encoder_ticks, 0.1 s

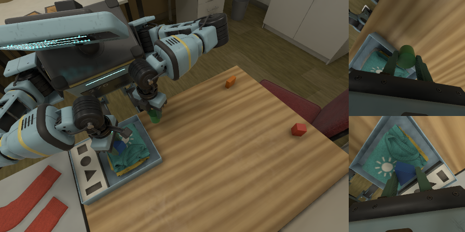R joints 138 28 -84 108 103 -97 23, 466 -84 892, 1 1 -100, 85 -53 0, 39. L joints 150 32 -95 119 111 -88 26, 415 98 894, 0 1 -100, 86 50 0, 38. Torso joints 254. Base. Camera 814 -8 1456, -51 24 -83, 51 86 -6
3613,2366,1092,3278,3218,945,2313,39,3750,2409,970,3400,3313,1051,2345,38,254,0,0,2048

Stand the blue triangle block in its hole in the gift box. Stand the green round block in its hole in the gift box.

3613,2370,1092,3281,3218,946,2311,30,3750,2404,970,3398,3314,1050,2347,28,254,0,-6,2048
